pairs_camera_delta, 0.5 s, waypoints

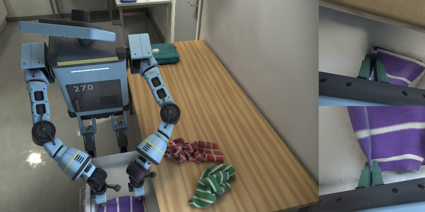R -278 485 1309, 0 77 64, 22 62 -75, 5. L -104 460 1334, 1 77 64, 22 62 -75, 10. Base. Camera 1893, 0 -77 -64

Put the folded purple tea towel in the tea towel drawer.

R: position x=-2 y=-5 z=+4 rotation rx=+0.0 ry=+0.0 rz=+0.1 grip=+24 | L: position x=-1 y=-6 z=+3 rotation rx=-0.1 ry=+0.0 rz=+0.0 grip=+19 | base forward=+0 left=+0 turn_left=+0.0
